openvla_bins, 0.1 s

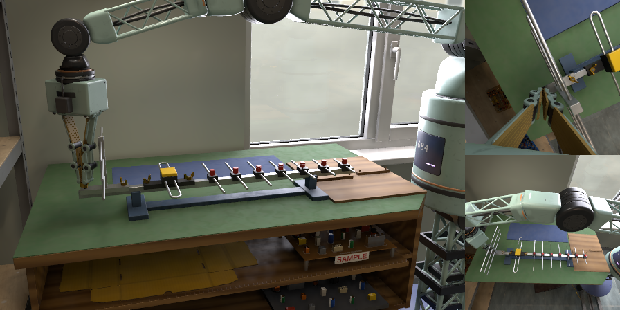R -376 49 1141, -1 96 30, 95 10 -31, 3. Base. Camera 1293, 0 -96 -29

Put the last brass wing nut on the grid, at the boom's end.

128 128 128 128 158 137 0 128 128 128
